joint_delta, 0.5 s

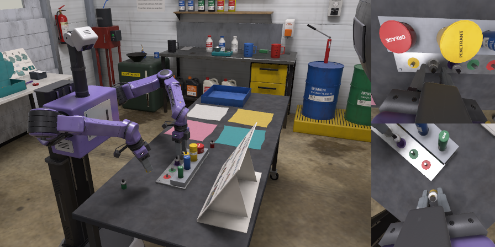R joints 132 42 49 127 -64 -55 38, 430 -91 103, 21 26 -94, 78 -63 0, 23. L joints 110 46 62 109 -55 -87 75, 479 175 55, 1 -1 -100, -15 -99 1, 38. Torso joints 673. Base. Camera 1033 -1098 817, -35 85 -40, 93 37 -2

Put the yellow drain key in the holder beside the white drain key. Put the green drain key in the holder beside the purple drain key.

R465350553421515528566477 L549593506512550421454502 B500500500
